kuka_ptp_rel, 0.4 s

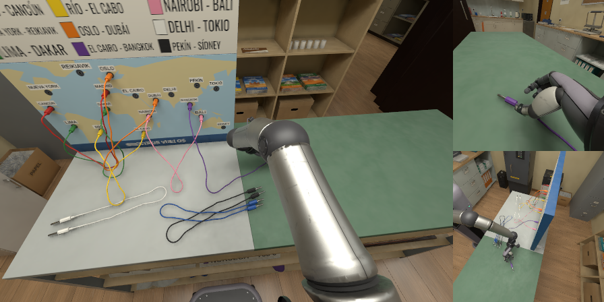R joints 107 -4 9 64 114 74 15, 592 -247 55, 51 -48 -72, -69 -73 0, 16, tips 12 19 104, 13 59 105, 6 37 62, -8 34 56. Torso joints 788. Base. Head -6 49. Camera 130 -9 608, 66 -7 -75, -10 -99 0

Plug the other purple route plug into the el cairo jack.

PTP_REL {A1 -0.24, A2 0.02, A3 0.02, A4 -0.46, A5 0.00, A6 0.10, A7 -0.24}
